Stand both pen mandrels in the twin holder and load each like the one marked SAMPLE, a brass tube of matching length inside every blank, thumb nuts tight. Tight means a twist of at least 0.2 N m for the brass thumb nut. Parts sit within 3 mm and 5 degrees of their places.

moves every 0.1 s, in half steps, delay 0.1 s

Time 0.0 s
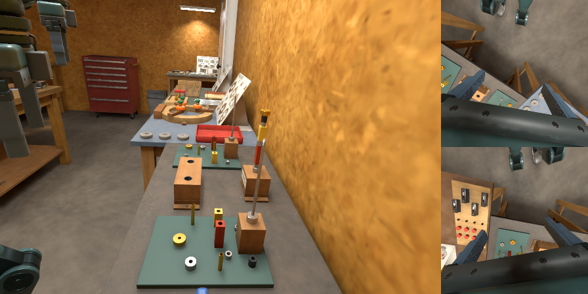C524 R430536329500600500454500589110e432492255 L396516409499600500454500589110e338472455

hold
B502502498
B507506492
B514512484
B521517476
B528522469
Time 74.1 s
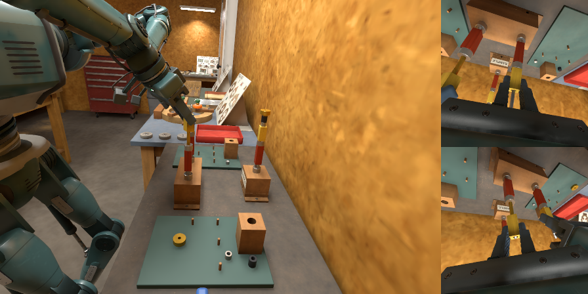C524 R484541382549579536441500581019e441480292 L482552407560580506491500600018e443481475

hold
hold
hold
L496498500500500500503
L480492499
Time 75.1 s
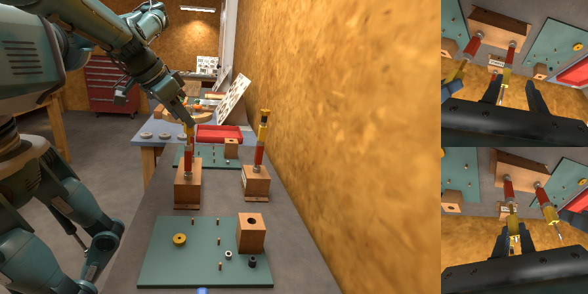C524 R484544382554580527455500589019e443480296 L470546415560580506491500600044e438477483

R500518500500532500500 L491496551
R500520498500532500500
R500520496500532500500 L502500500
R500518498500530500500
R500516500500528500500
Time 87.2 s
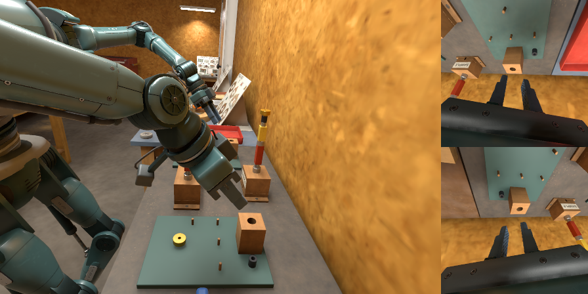C524 R513563328556580523461500592025e428493274 L504568460557580481531501595028e417494512

R525594488500510500500e531550520 L536578532500488500500
R516590501500510498500 L527580512500492500500
R510574505500508498500 L518570501502494498500
R506550504 L510548497502494498500
R502522502500502500500 L504520498
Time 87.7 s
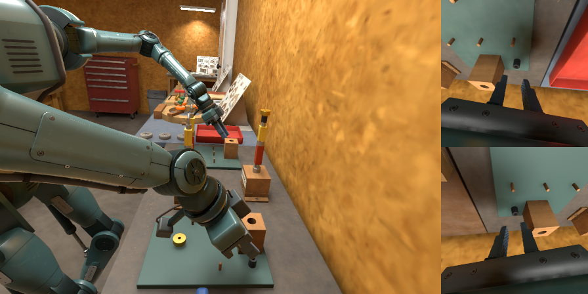C524 R519585326557580518469501595025e435504280 L511587466558580486523500597028e425503507

hold
hold
R500498502
hold
hold
hold
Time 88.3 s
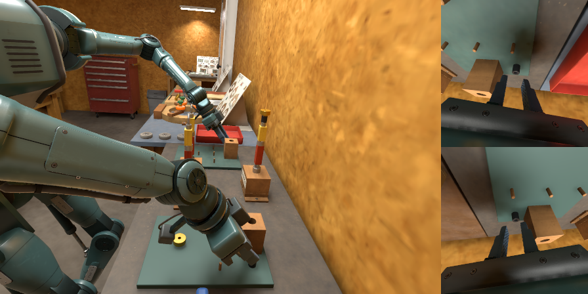C524 R519587326558580518469501595025e435504280 L511588466559580487522500597028e425503506

hold
R504512504 L504512500
R511524507502500498500 L508524499498500502500
R513532507 L510530499
R510530505 L508528499
R506524504 L506522498
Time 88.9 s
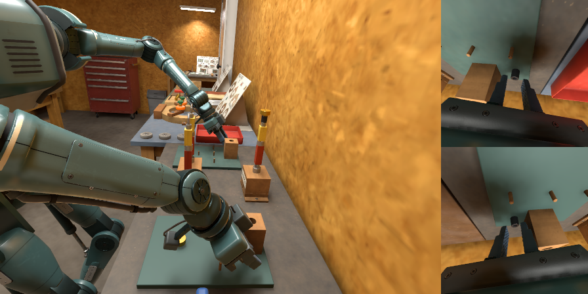C524 R521592328558579519469500595025e437508283 L513594466558580486522501597028e428506504

R504516502 L504514498
R502510502 L502508498
hold
L500500500
R500500500500500500485 L500498500500500500482
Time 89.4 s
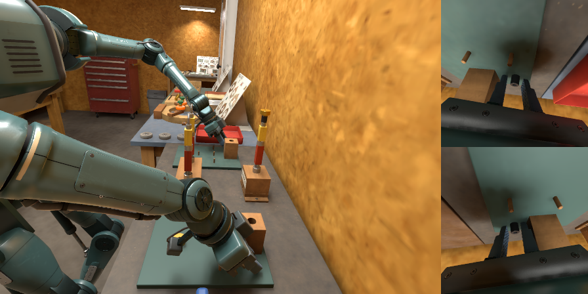C524 R522595328558579519469500595025e438509284 L514596466558580486522501597028e428508503

hold
hold
hold
hold
L500500500500500500495
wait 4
R498500498
hold
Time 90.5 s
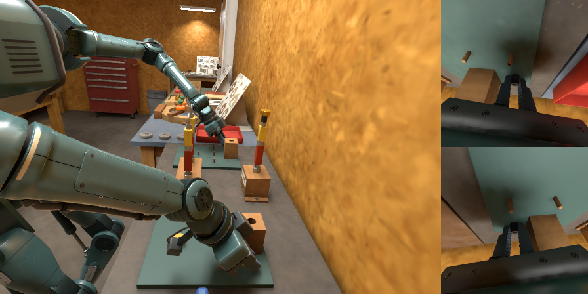C524 R522595328558579519469500595015e438509284 L514596466558580486522501598015e428507503

hold
hold
R502470496 L500470500
R503436492 L500438500
R501412492500496500500 L498412498500504500500
R496408498500492500500 L493408490500508500500e472464524
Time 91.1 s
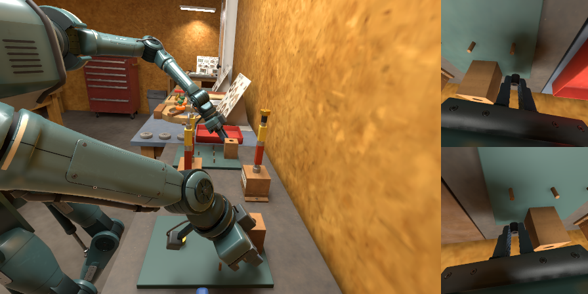C524 R522586327558579519469500595015e436503281 L514587466558580486522501597015e426501506

R485410519500490500500e481452483 L484412471500510500500
R471420540500490502500 L475422454500510500500
R460428557500490500500 L468428440500510500500
R454438565500490500500 L463438430500510500500
R454442565500490500500 L463442428500510500500
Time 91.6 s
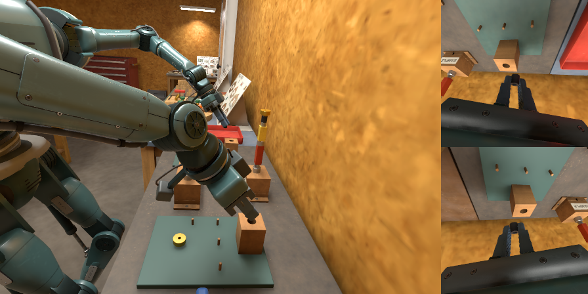C524 R515564336556579524461500592015e431493277 L508565455557580481531501595015e421493509

R454442567500490500500 L463442428500510502500
R452442567500490500500 L461440428500510502500
R452442567500490502500e505466514 L461440428500510500500
R452442567500490502500e507464518 L463442428500510500500
R453442569500490500500e507464520 L463442428498510500500
